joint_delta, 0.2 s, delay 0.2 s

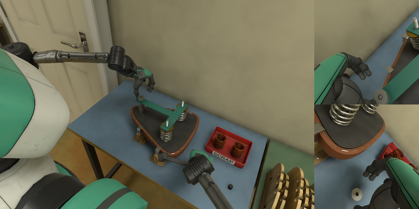R joints 68 86 -80 136 44 -52 53, 416 -245 846, -1 -2 -100, 98 20 -1, 61, tips 15 9 124, 24 84 125, 6 84 125, -10 40 66, -21 39 60. L joints 100 39 -88 103 62 -71 56, 564 63 974, 0 1 -100, -98 22 0, 46, tips 11 -13 125, 23 -74 125, 6 -75 126, -10 -40 66, -21 -39 60. Torso joints 225. Base. Camera 37 -315 1514, 63 37 -69, 53 -85 2

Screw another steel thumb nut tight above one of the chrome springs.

R500500500501500499501501t500500500i500501500m500500500r500500500l500500499 L497435503469484483531489t506489499i500500500m500500500l500500500 B500500500
